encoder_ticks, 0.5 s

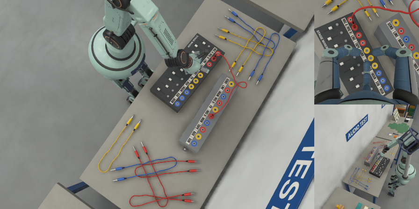R joints 2 -1 137 69 30 1, 387 104 1030, 39 45 -81, 51 -83 -22, 31, tips 0 -23 133, 20 11 133, -20 12 132. Torso joints 277. Base. Camera 433 -377 2143, -11 17 -98, 84 54 0
2067,2035,3609,2837,2385,2054,31,0,-23,133,20,11,133,-20,12,132,277,0,0,2048

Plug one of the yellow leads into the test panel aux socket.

2276,2050,3619,2661,2446,2437,31,0,-23,133,20,11,133,-20,12,132,277,0,0,2048
